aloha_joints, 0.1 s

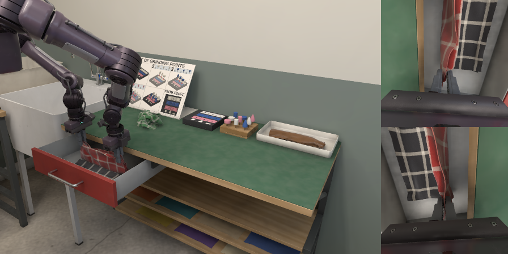R joints 56 29 -102 76 -49 -25 38, 442 -137 779, 9 1 -100, 99 7 9, 4. L joints 63 22 -111 79 -51 -24 59, 426 90 794, 10 1 -100, -99 -7 -10, 10. Torso joints 876. Base. Camera -318 -1043 1404, 75 54 -38, 59 -81 2
[1.091, 0.376, -1.940, 1.378, -0.893, -0.423, 1.027, 0.09, 0.980, 0.504, -1.788, 1.324, -0.856, -0.429, 0.655, 0.04, 0.876, 0.000, 0.000, 0.000]

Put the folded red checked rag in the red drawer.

[1.063, 0.375, -1.955, 1.382, -0.860, -0.454, 1.025, 0.05, 0.957, 0.512, -1.800, 1.336, -0.816, -0.451, 0.647, 0.00, 0.876, 0.000, 0.000, 0.000]
